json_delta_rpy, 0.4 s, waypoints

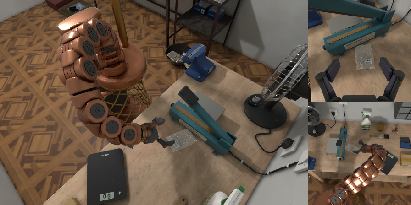R 590 -120 120, 34 72 -60, 90 -44 -1, 96. Camera 773 -358 837, -39 36 -85, 73 68 -5

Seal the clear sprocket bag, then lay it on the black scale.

{"arm": {"position": {"x": 35.0, "y": 29.5, "z": -72.3}, "rotation": {"roll": 0.2, "pitch": -0.8, "yaw": 1.4}}}
